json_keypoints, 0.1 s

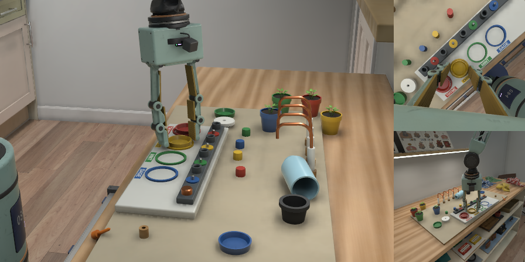R 516 -41 918, 5 -13 -99, -95 -32 0, 64. Base. Camera 348 -1257 1412, 16 91 -37, 98 -17 -1
{"arm": {"points": [510.6, -25.2, 1036.4, 556.1, -27.3, 917.7, 476.3, -54.5, 917.5]}, "base": [0.0, 0.0, 0.000]}

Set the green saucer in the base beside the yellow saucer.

{"arm": {"points": [511.0, -24.9, 1045.9, 556.7, -26.9, 927.3, 476.8, -54.1, 926.9]}, "base": [-0.1, -0.1, 0.000]}
